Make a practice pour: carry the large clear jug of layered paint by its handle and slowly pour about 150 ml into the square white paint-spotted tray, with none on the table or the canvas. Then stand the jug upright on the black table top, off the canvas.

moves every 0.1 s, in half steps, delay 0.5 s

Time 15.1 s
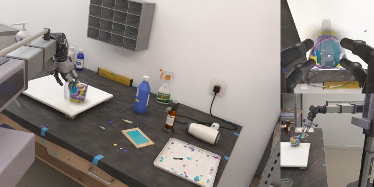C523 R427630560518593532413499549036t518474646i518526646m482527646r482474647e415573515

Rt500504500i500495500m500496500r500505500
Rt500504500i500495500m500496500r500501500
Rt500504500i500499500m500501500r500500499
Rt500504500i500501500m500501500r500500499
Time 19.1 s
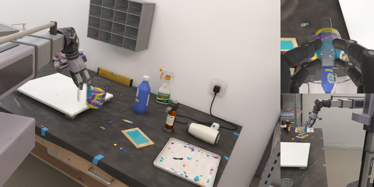C523 R451618533531592524441499581013t519486645i518515646m482518646r482483646e428561494

R580496462501536497500
R581496466501536497500
R584496469500534496500
R587496470500534496500
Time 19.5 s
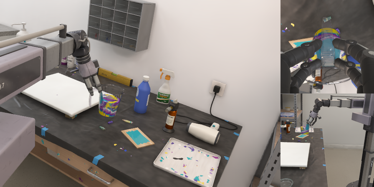C523 R469618520536592515465499594013t519486645i518515646m482518646r482483646e442561487

R586496474501536497500
R586496479501534497500
R592496483499534496500
R591496486499534496500
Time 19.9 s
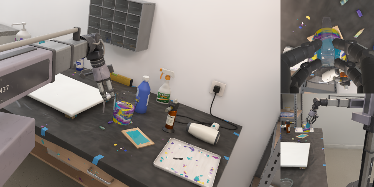C523 R487618513539592506490498599013t519486645i518515646m482518646r482483646e455561485

R592496489499534498500
R592496489501534497500
R593498493501532497500
R596500494500532500500
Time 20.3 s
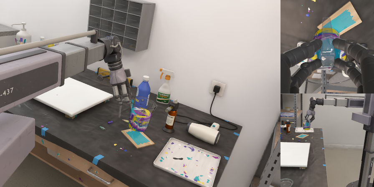C523 R505618508539592496515498599013t519486645i518515646m482518646r482483646e472561487

R587504498502528506500
R577506499506526511500
R570508500510522515500
R563510498513518517500
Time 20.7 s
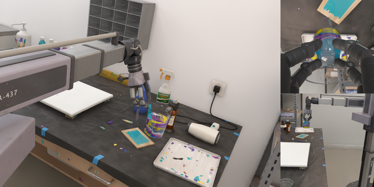C523 R525618506536592487539498592013t519486645i518515646m482518646r482483646e491561491

R554512495513510519500
R544508492514504520500t500525486m500458473r500542473
R531506493514500520500
R521504492516500520500
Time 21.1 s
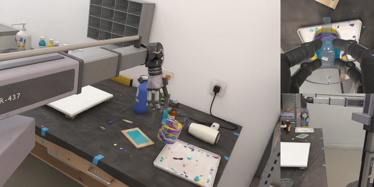C523 R542620505524596485556498583013t519486645i518515646m482518646r482483646e513561494

R514502491516500520500
R511498490517498522500
R511494490515498522500
R513492489514500520500
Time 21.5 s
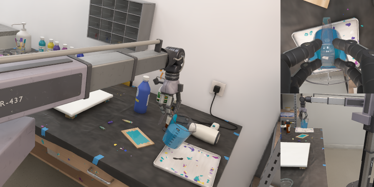C523 R551622505508600495560499580013t519486645i518515646m482518646r482483646e530561488

R512492491513500517500
R512492491512500515500
R508492493509500512500
R507494495505500509500
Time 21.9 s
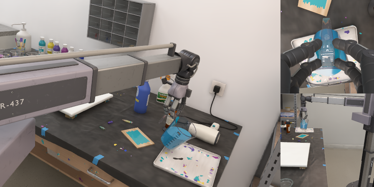C523 R553622503492599507560499580013t519486645i518515646m482518646r482483646e541561481

R503496497
R499498498501500502500
hold
R500500500
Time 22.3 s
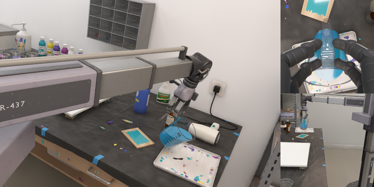C523 R556621502480597516560500580013t519486645i518515646m482518646r482483646e550561475

hold
hold
R501498497501500502500
R504496499504500505500
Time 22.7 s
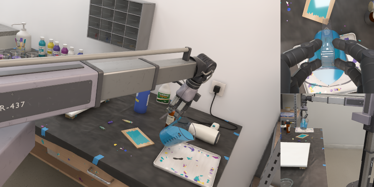C523 R556620501477596517560500580013t519486645i518515646m482518646r482483646e551561474

R506492500507500508500
R508492499508500510500
R508490499508500510500
R507490502505500509500
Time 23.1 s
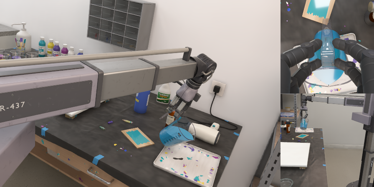C523 R556620501477596517560500580013t519486645i518515646m482518646r482483646e552561474

R505492502505500507500
R503494503504500505500
R503496501
R502496499501500502500
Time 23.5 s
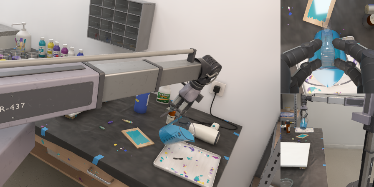C523 R557618502471593522560500580013t519486645i518515646m482518646r482483646e557561471

R502498499501500502500
R502498499
R501498497503500501500
R501498497
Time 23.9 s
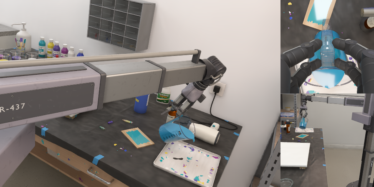C523 R558617502467591525560500580013t519486645i518515646m482518646r482483646e559561471

R501498497
R502498499501500502500
hold
hold
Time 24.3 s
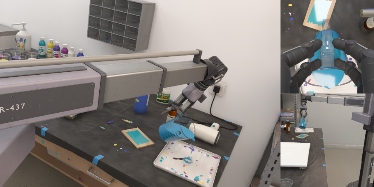C523 R558617502466591525560500580013t518486645i518515646m482518646r482483646e560561471

R501498497t500525487i500460476m500458472r500542472
hold
R501498497501500502500
hold
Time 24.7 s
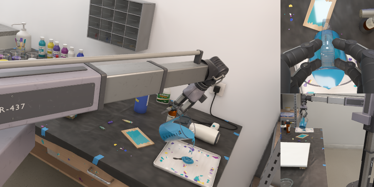C523 R559616502465590526560500580013t518486645i518515646m482518646r482483646e561561470

hold
hold
R502498499503500501500
hold
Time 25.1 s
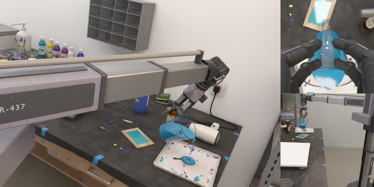C523 R559616502464590526560500580013t518486645i518515646m482518646r482483646e562561470

R501498497
hold
hold
R502498499501500502500
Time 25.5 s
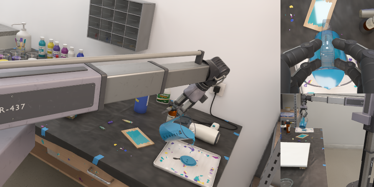C523 R559616502464589527560500580013t518486645i518515646m482518646r482483646e562561469

hold
R501498497
hold
R501498497501500502500
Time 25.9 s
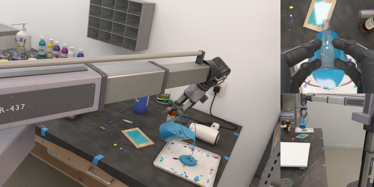C523 R559616502463589527560500580013t518486645i518515646m482518646r482483646e562561469

hold
hold
R499498498
R501498497503500501500
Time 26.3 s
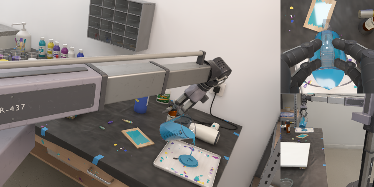C523 R559615502463588528560500580013t518486645i518515646m482518646r482483646e563561469

hold
R502498499
hold
R501498497501500502500
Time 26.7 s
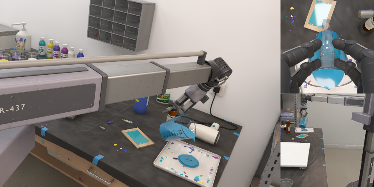C523 R559615501462588528560501580013t518486645i518515646m482518646r482483646e563561468

R501498497
hold
hold
R502498499501500502500
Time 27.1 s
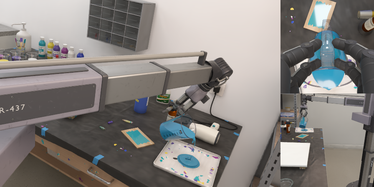C523 R560615501461588529560500580013t518486645i518515646m482518646r482483646e564561468

hold
R501498497
R501498497503500501500
hold
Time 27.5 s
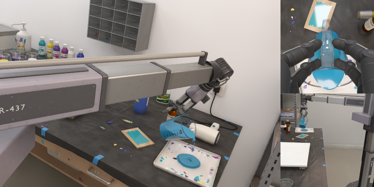C523 R560615501461587529560500580013t518486645i518515646m482518646r482483646e564561468

hold
hold
R501498497
R501498497501500502500
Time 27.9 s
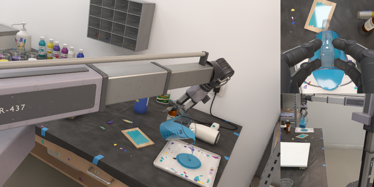C523 R560614501460587530560500580013t518486645i518515646m482518646r482483646e565561467

hold
R502498499
R502498499503500501500
hold
